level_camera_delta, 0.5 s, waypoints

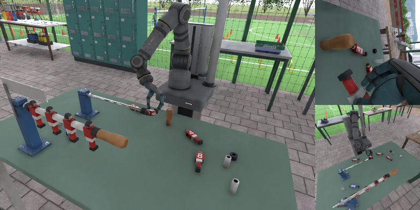R -4 430 746, -15 87 -47, 97 4 -25, 24, tips 13 20 104, 18 55 105, 3 56 106. Base. Camera 560, 2 48 87, 100 -3 0

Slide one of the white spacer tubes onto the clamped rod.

R515468491505524487518t500492500i500511500m500511500 B500500500
